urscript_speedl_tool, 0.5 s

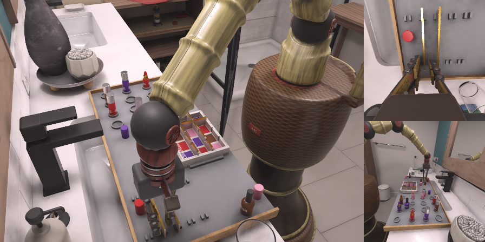R -46 590 377, -1 100 0, 92 1 38, 20. Base. Camera 648, 0 63 78, 100 0 0

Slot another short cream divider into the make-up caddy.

speedl(in_tool([0.001, 0.000, 0.003, 0.00, 0.00, 0.00]), a=5)
rq_move(255)
set_base([0.000, 0.000, 0.000])
